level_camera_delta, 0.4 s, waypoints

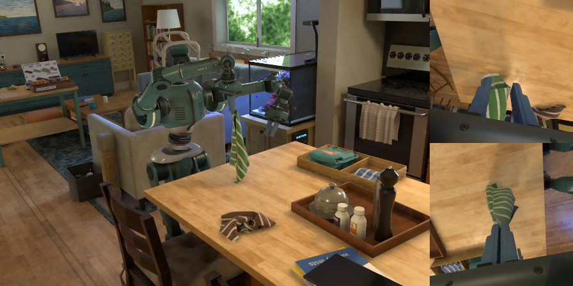R 54 491 1837, 7 100 5, -60 0 80, 2. L 234 662 1972, -40 86 -30, 59 -1 -81, 30. Base. Camera 843, -2 33 94, 100 5 0

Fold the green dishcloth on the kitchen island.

R468543474505500494498 L480506490504500495500 B500500500
